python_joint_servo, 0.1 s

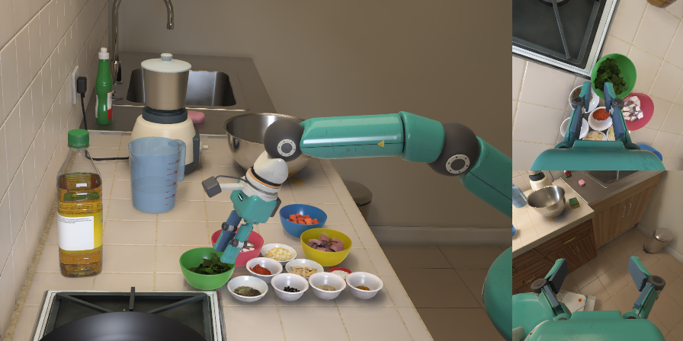R joints 45 -40 124 43 59 103, 317 -330 308, 83 19 -52, 21 -98 -3, 96. L joints 41 37 47 -13 62 -158, 512 668 93, 30 21 -93, 87 -46 17, 22. Torso joints 508. Camera -176 1521 696, 55 -74 -38, -78 -62 8
right.servo_j([0.782, -0.702, 2.158, 0.756, 1.025, 1.795])
right.gripper.move(0.096)
left.servo_j([0.714, 0.637, 0.818, -0.228, 1.083, -2.753])
left.gripper.move(0.022)
torso.move(0.508)

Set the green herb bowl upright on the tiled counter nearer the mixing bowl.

right.servo_j([0.784, -0.702, 2.159, 0.757, 1.025, 1.794])
left.servo_j([0.735, 0.655, 0.810, -0.220, 1.066, -2.771])
